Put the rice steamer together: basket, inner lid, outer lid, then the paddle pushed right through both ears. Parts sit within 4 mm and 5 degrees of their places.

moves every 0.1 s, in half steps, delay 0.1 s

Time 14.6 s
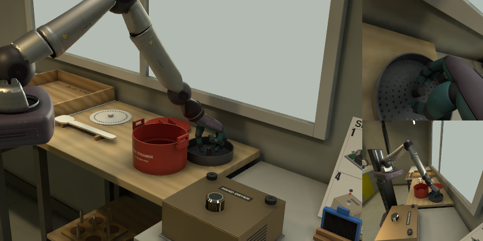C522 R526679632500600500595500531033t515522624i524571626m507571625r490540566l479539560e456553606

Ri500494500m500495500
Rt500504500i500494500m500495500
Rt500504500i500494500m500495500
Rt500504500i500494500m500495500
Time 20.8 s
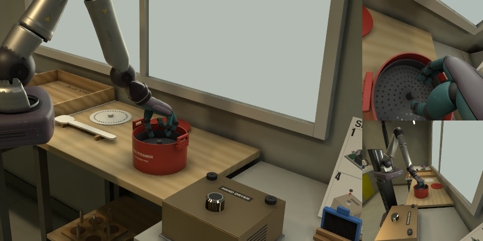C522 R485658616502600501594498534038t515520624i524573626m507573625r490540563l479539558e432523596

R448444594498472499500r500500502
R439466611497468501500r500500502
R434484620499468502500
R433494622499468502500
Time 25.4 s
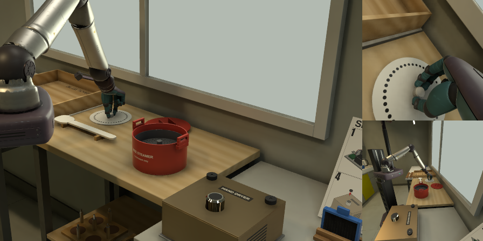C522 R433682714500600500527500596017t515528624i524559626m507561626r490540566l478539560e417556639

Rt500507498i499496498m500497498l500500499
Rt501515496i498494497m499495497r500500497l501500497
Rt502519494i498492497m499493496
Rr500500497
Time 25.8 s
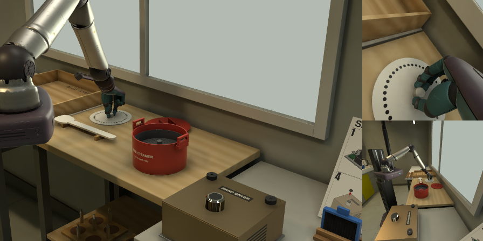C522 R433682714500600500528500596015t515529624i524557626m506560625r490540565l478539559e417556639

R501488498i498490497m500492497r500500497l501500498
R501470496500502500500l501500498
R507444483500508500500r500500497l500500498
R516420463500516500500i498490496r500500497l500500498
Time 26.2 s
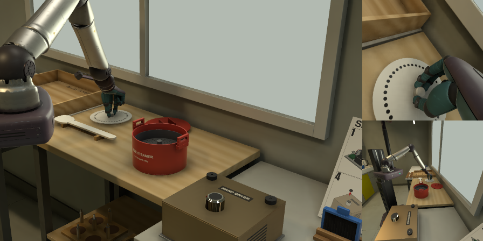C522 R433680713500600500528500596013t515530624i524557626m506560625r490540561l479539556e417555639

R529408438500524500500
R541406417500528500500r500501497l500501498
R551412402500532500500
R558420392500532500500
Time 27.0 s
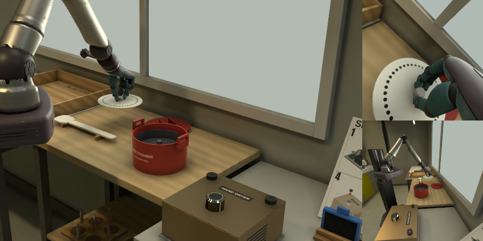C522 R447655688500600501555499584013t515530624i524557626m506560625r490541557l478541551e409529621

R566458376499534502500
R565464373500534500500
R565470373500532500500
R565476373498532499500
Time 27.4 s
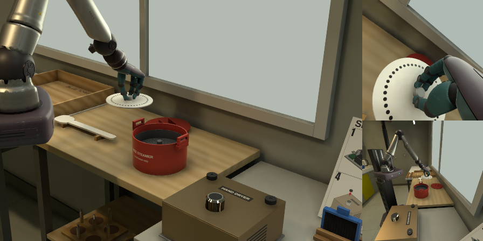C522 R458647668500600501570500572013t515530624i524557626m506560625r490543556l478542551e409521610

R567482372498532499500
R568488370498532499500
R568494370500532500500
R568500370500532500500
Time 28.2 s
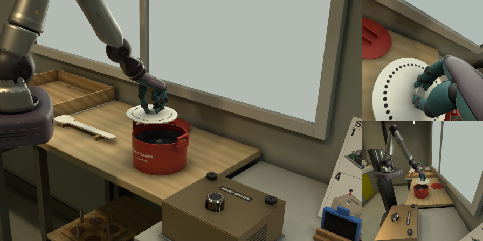C522 R480645626500600501591500542013t515530624i524557626m506560625r490543556l478542551e418516593

R525506447498512499500
R511502472
R503500488
R500500496500502500500
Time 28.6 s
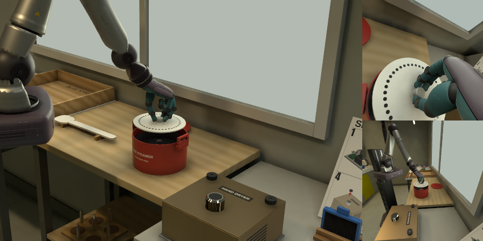C522 R485646616500600500594500533013t515530624i524557626m506560625r490543556l478542551e422517590

hold
hold
R499512497501500496500
R498526499
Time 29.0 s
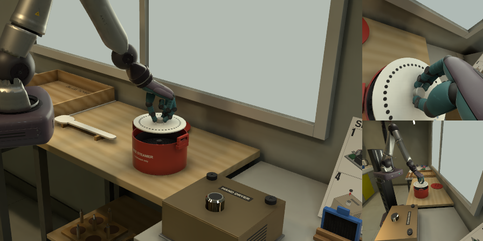C522 R486647616500600500595500533013t515530624i524557626m506560625r490543556l478542551e422517590

R498542499500500496500
R499548502501500496500
R498550499
R498548499
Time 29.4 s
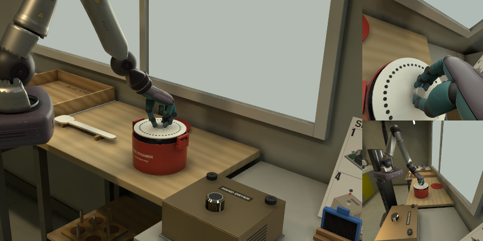C522 R486652616502600500594498533013t515530624i524557626m506560625r490543556l478542551e427520594

R499540497
R499532497
R499518497
hold
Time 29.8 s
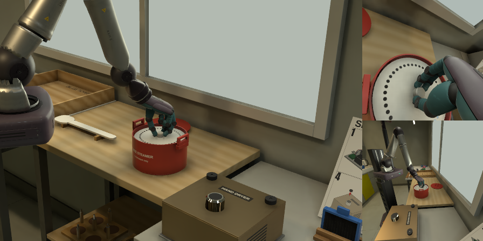C522 R486660616503600501594497533013t515530624i524557626m506560625r490543556l478542551e434525597

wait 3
R499502497t502513497i498493498m499494498
Rt501504499i499498499m500498499
Rt500499500i500501500m500501500
Rt500497500i500503500m500503500
R499500497t500495500i500505500m500505500
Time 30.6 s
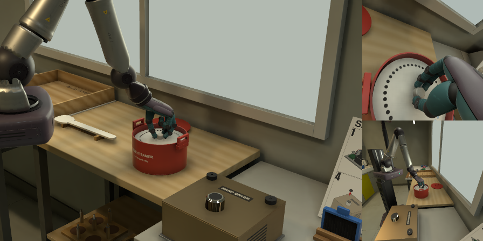C522 R486661616503600501594497533016t515529624i524558626m506561625r490543556l478542551e435526597

R499496497t500483500i500520499m500519500r500500503l501498503
R497480497t500473500i500524500m500522500r500499504l500499503
R497460501t500473499r500498507l501498505
R498434516500498500500t500490500l500499503
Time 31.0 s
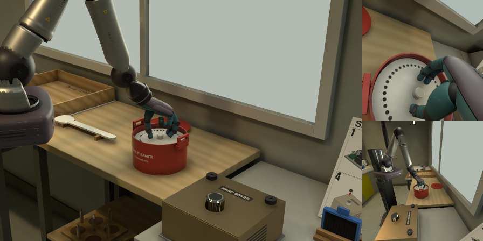C522 R486660616502600501594497533055t515509624i524579626m506580626r490542559l478541554e434525597

R500420539500496500500t500504500m500502500r500500503l500500502
R503432574500494500500r500500502l500500502
R503458607499494502500t500506500r500500502
R503488630499494502500r500499503
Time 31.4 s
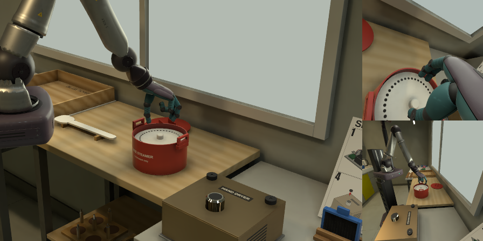C522 R486648623502600501594497535061t515508624i524584626m506584625r490541564l478540557e424519595

R504508639499494502500r500500502l501500501
R504522639500492500500r500500501l501500501
R504528637500492500500
R502536636500492500500l500499501
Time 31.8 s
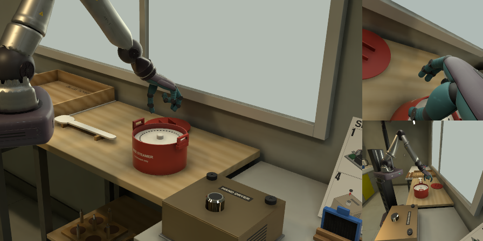C522 R487650646501600500592499538060t515509624i524584626m506584625r490541566l479540559e417524611

R503540634500494500500
R502546632500494500500
R503552628502494501500
R503558619502492501500
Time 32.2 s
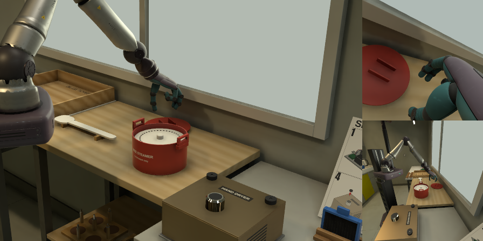C522 R488657669501600500591500542060t515509624i524584626m506584625r490541566l478539559e412537627

R503560607502494501500
R501554580500494500500
R499544551
R499528523
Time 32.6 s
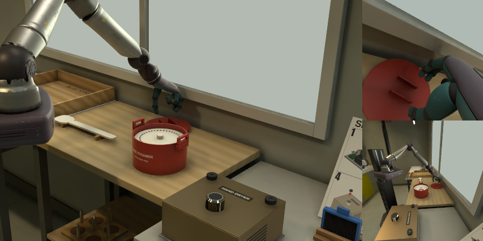C522 R488667686500600499589501545060t515509624i524584626m506584625r490541566l478539559e411551639

hold
hold
hold
hold
R502514501
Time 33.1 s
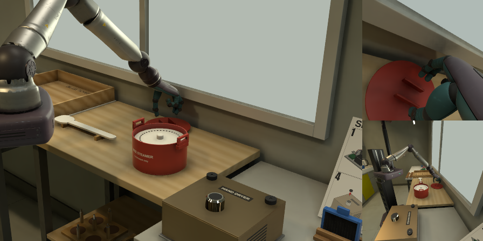C522 R489669688500600500589500545060t515509624i524584626m506584625r490541566l478539559e411555641

R505528504
R505542504
R505542504
R501540498
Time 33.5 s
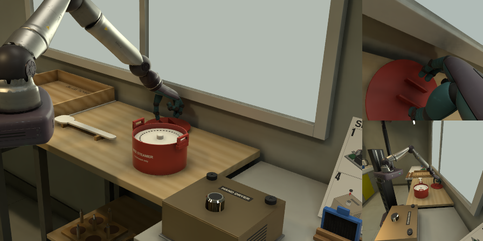C522 R489674689500600500589500545060t515509624i524584626m506584625r490541566l478539559e412559642

R501532498
R500522496
hold
R499502497
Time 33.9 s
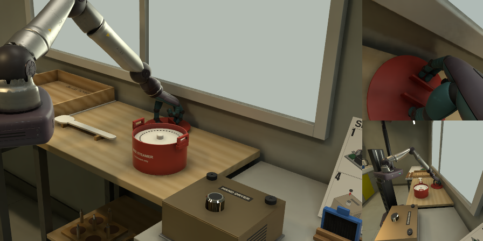C522 R490679689500600500589500545060t515509624i524584626m506584625r490541566l478539559e414563643

hold
hold
Rt500505500i500496500m500495500
hold
Rt500505500i500496500m500495500
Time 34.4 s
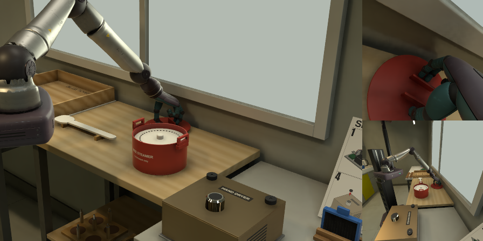C522 R490680689500600500589500545056t515511624i524582626m506582626r490541566l478539559e414563644

Rt500504500i500495500m500495500
Rt500504500i500494500m500495500
Rt500504500i500494500m500495500
Rt500504500i500493500m500495500
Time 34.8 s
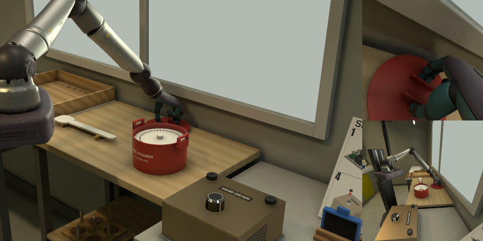C522 R490680689500600500589500545044t515516624i524576626m506576625r490541566l478539559e414563644

Rt500504500i500493500m500495500
Rt500503500i499497499m500498499
Rt501511498i499495498m500496498r500500498l501501498
Rt501520496i499492497m500493497r500500497
Rt502521496i499491498m500492498l501501497
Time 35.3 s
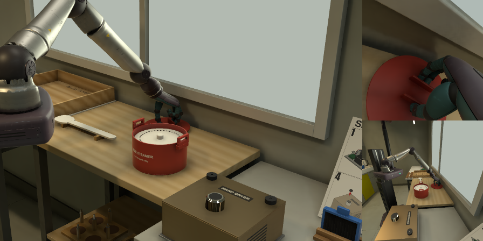C522 R490680689500600500589500545041t515517624i524572625m506573625r490541566l478539559e414563644

R499488497t501521496i499489498m500490498r500500497
R496474494r500500497l500500498
R489452485502496501500l500500498
R479432466500492500500t502520496m499490497r500500497l500500498
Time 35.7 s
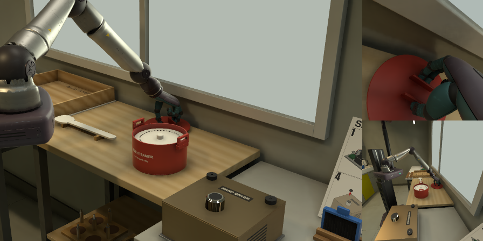C522 R489679689500600500589500545039t515519624i524572625m507573625r490541562l479540556e413562643

R473412449500488500500
R470400434500484500500r500501497l500501498
R476396424500484500500
R486396415500484500500
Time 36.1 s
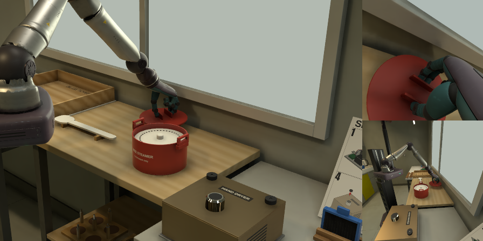C522 R486666682500600500586500550039t515519624i524572625m506573625r490541559l478540554e414547635

R494404405500484500500r500501498l500501498
R502412397500482500500
R505426388499482502500
R508440381499482502500
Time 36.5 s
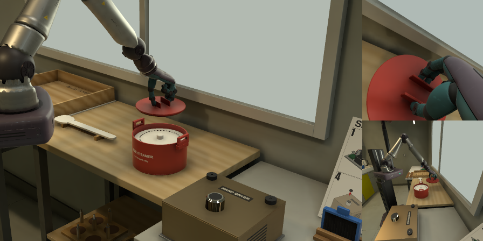C522 R484650668501600500581499558039t515519624i524572625m506572625r490542557l478542551e419529616

R508456376499484502500r500501499
R506470376500484500500
R504484375502484501500
R501494376500484500500
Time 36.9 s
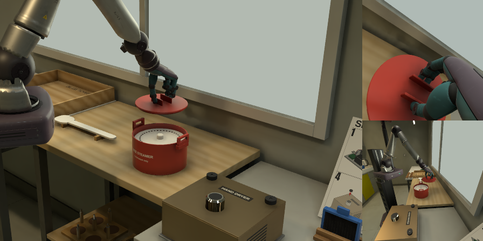C522 R486642648500600500575500566039t515519624i524572625m506572625r490543556l478542551e427520592

R501504376500486500500
R499510382500486500500
R498514390502486501500
R498512411
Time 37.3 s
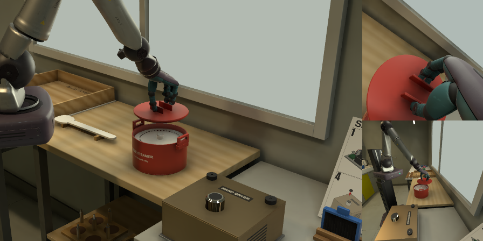C522 R486642628501600500569500572039t515519624i524572625m506572625r490543556l478542551e435519569

R498510435502492501500
R497506464
hold
hold
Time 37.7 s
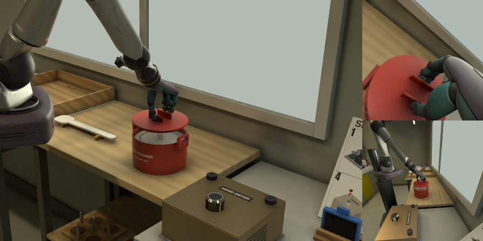C522 R486644616500600501565499576039t515519624i524572625m506572625r490543556l478542551e438521552

hold
R499500497
R498512499496500499500
R500528500495500496500
R499544502495500496500
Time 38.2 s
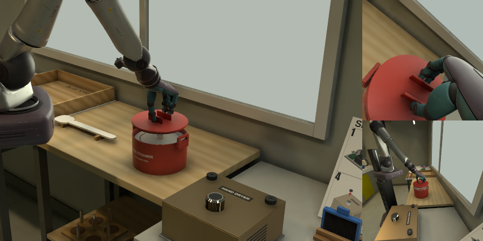C522 R485645615500600500565500576039t515519624i524572625m506572625r490543556l478542551e438522552

R499550502
R498544499
R496534499
R497520497
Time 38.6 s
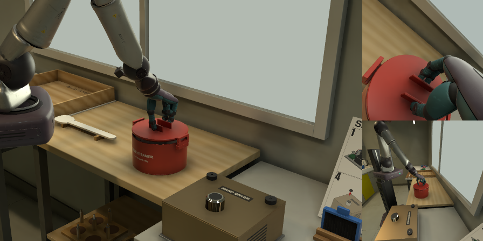C522 R486653616502600498565500576039t515519624i524572625m506572625r490543556l478542551e443525557

hold
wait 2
R498504499t501510498i499495499m500495498
Rt500501500i500500501m500499500
Rt500498500i500502500m500502500
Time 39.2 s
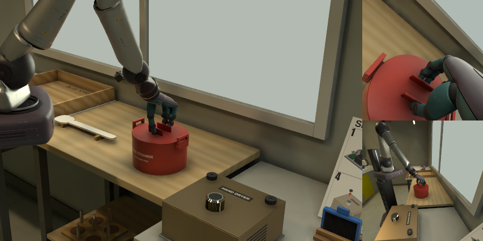C522 R486655616502600498565500576039t515518624i524572625m506572625r490543556l478542551e445526558

R499502497t500496500i500505500m500505500
R497502497t500491500i500512500m500512500r500499502l500499501
R497496497t500479499i500526499m500521500r500497503l501497503
R497480497i500528499m500517500r500498506l500499504
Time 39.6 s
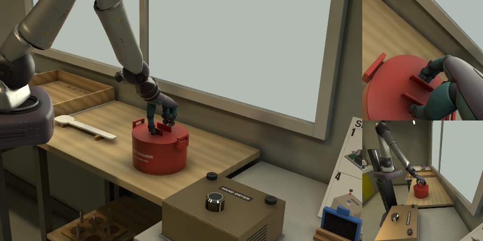C522 R486655616502600498565500576052t515511624i524577625m506581625r490542557l478541551e446526558

R496464500t500490500i499523497r500499504l500499503
R488448508500490500500t500500501i500503500r500500503l500501504
R476446517500476500500t500503501i500494501r500501504l501499504
R466458525500464500500i500491502l501499504
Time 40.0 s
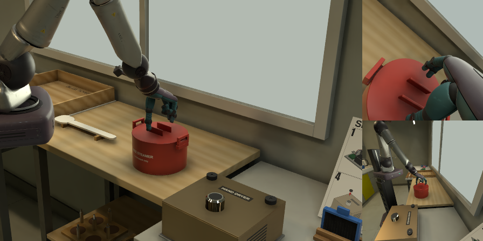C522 R485650617502600498563500578085t515498624i524602624m506594625r490540562l478540556e442524557

R457474533499456502500r500500502
R450490540499452502500i500498500r500500502
R446496543499450502500r500499501
R445500543500448500500
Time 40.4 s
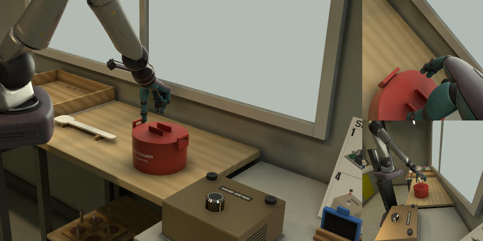C522 R478646622502600498542501591080t515499625i523594625m506594625r490541565l479539559e441524549

R445502543500448500500
R445504541499450502500
R445504543499450502500
R445504543501450503500
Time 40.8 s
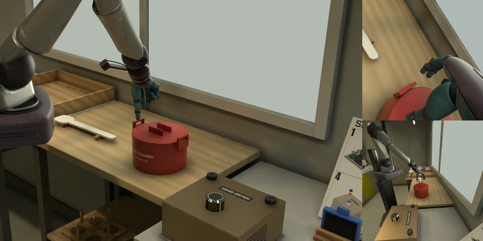C522 R469646630502600498514502599080t515499625i524594625m506594625r490540566l479539559e447530544

R445506543501450503500
R445508543501450503500
R445508543499450502500
R446508543500450500500
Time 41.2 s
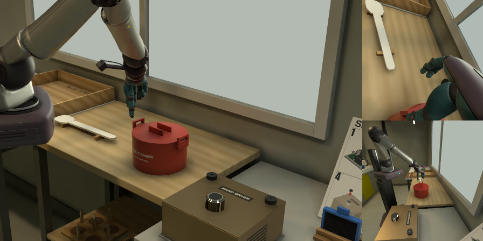C522 R460647637502600499485502599080t515499625i524594625m506594625r490540566l479539559e454538543

R445508543500450500500
R445508543500450500500
R445508543499448502500
R446508543499448502500
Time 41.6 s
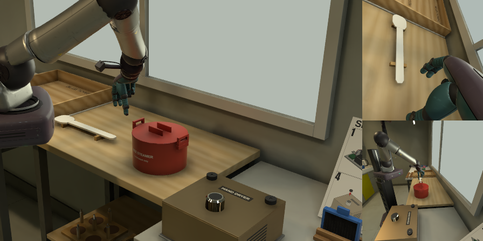C522 R451649644502600499458502591080t515499625i524594625m506594625r490540566l479539559e461546548

R446510543499450502500
R445510541499450502500
R445510541501450503500
R445512541501450503500
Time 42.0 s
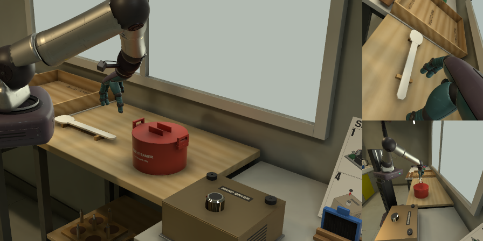C522 R443651652501600498433502574080t515499625i524594625m506594625r490540566l479539559e468554556

R445512541502450501500
R445512543500450500500
R446510543500450500500
R447512542500450500500
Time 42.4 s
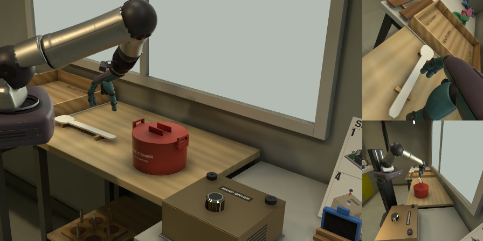C522 R434653659501600499415501552080t515499625i524594625m506594625r490540566l479539559e472562568

R447512542500450500500
R445512541500450500500
R445512541499450502500e493546590
R445514541499450502500e488548590
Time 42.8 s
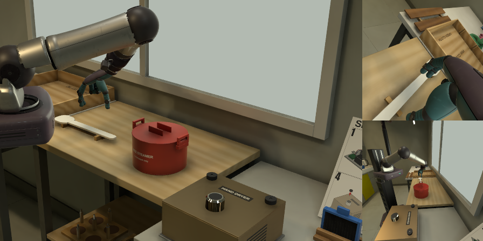C522 R425655666501600499403501526080t515499625i524594625m506594625r490540566l479539559e473568582

R448514540500450500500
R447514542502450501500
R445514541500450500500
R445516541500450500500
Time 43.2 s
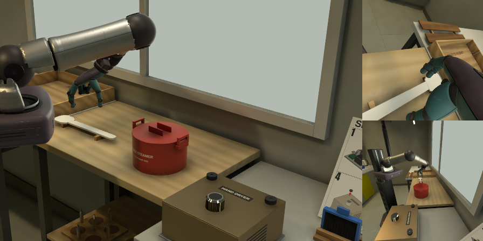C522 R417658673501600500400501497080t515499625i524594625m506594625r490540566l479539559e470575597

R446516539500450500500
R448518540500450500500
R448518540502448501500
R448518540500448500500
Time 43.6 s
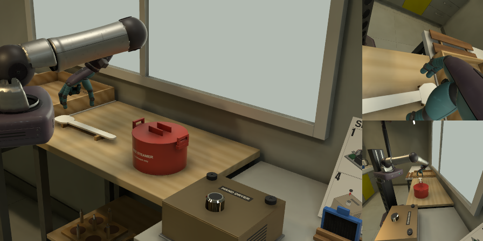C522 R408660680500600499405500469080t515499625i524594625m506594625r490540566l479539559e463581613

R448520540500450500500
R448520540500450500500
R449524538502450501500
R451526537502452501500e420536572
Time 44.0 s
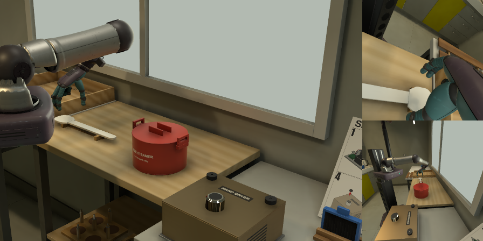C522 R400664687500600499418500442080t515499625i524594625m506594625r490540566l479539559e452586627

R455526532500456500500e422534562
R467524524501464498500e436532548
R478520513501474498500
R490514505501484498500
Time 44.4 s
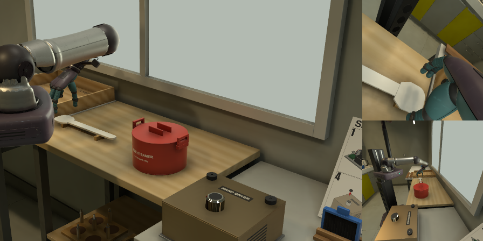C522 R393669693500600500435500424080t515499625i524594625m506594625r490540566l479539559e440591637

hold
hold
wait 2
R499510497
R499522497
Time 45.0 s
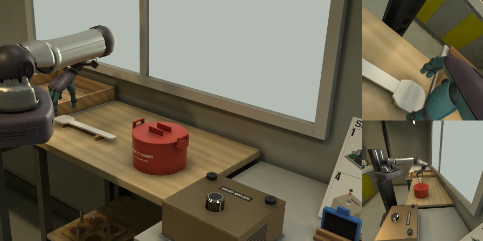C522 R392670693500600500439500421080t515499625i524594625m506594625r490540566l479539559e437593639

R501538498
R501546498
R499544497
R499536497
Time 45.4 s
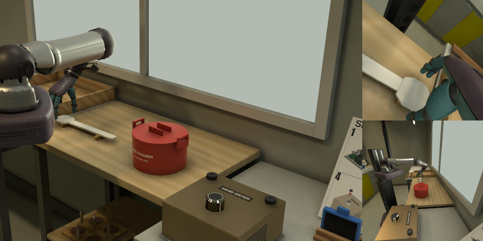C522 R392675694500600500438500421080t515499625i524594625m506594625r490540566l479539559e436596640

R499520497502500501500
hold
hold
R499498497
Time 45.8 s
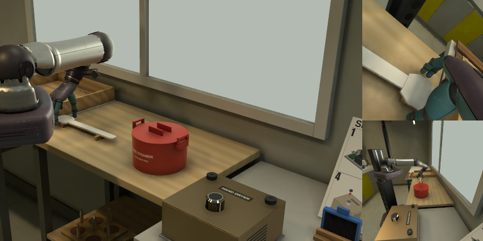C522 R392680694500600500438500421080t515499625i524594625m506594625r490540566l479539559e435598640

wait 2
Rt500503500i500494500m500495500
hold
Rt500503500i500494500m500495500
Rt500503500i500494500m500495500
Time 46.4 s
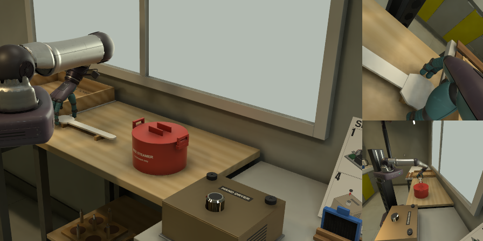C522 R392680694500600500438500421074t515502625i524590625m506591625r490540566l479539559e435598640

Ri500494500m500495500
Rt500503500i500494500m500495500
Rt500503500i500494500m500495500
Ri500495500m500495500
